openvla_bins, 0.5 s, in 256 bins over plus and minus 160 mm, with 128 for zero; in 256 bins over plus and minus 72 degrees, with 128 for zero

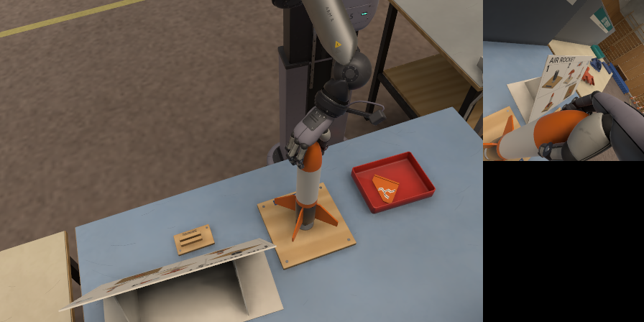R 144 -8 885, 9 60 80, -84 47 -26, 42, tips 14 11 105, 17 65 106, 3 65 106, -10 57 102. Base. Camera 1780, -8 -59 -80

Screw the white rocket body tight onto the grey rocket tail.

127 128 129 136 183 202 86 127 128 127 128 128 128 128 128 128 128 129 129 128 128 128
